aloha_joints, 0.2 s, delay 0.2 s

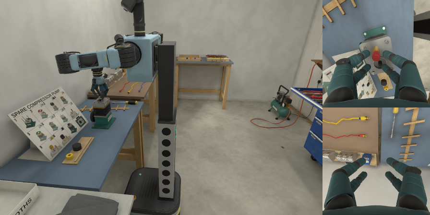R joints 80 106 -77 138 75 -80 -56, 369 -410 326, 32 -19 -93, 2 98 -19, 44, tips 19 -30 131, 19 30 131, -19 30 131, -19 -30 131. L joints 85 13 -100 106 -98 81 -101, 349 -32 209, 0 0 -100, -96 27 0, 27, tips 18 22 131, 19 -21 131, -19 -21 131, -19 21 131. Torso joints 824. Base. Camera -204 1111 667, 11 -90 -42, -99 -12 0
[1.476, 0.228, -1.743, 1.855, -1.717, 1.410, -1.770, 0.24, 0.018, 0.022, 0.131, 0.019, -0.021, 0.131, -0.019, -0.021, 0.131, -0.019, 0.021, 0.131, 1.392, 1.845, -1.335, 2.410, 1.305, -1.405, -0.981, 0.39, 0.019, -0.030, 0.131, 0.019, 0.030, 0.131, -0.019, 0.030, 0.131, -0.019, -0.030, 0.131, 0.824, 0.000, 0.000, 0.000]

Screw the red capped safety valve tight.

[1.419, 0.216, -1.702, 1.895, -1.766, 1.464, -0.653, 0.24, 0.018, 0.022, 0.131, 0.019, -0.021, 0.131, -0.019, -0.021, 0.131, -0.019, 0.021, 0.131, 1.391, 1.845, -1.335, 2.409, 1.305, -1.405, -0.981, 0.39, 0.019, -0.031, 0.131, 0.019, 0.030, 0.131, -0.019, 0.030, 0.131, -0.019, -0.030, 0.131, 0.824, 0.000, 0.000, 0.000]
